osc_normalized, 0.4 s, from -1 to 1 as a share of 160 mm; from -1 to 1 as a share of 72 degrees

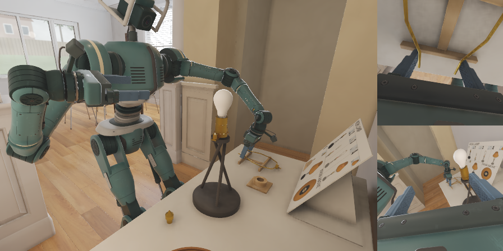R 364 -253 409, 25 97 -7, 94 -25 -21, 110. L 458 330 35, -29 1 -96, -1 -100 -1, 80. Base. Camera 786 -557 473, -59 74 -31, 78 63 2

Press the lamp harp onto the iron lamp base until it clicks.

[0.000, 0.000, 0.000, 0.000, 0.000, 0.000, -1.00, 0.003, -0.003, 0.029, 0.000, 0.000, 0.000, -0.31, 0.000, 0.000, 0.000]
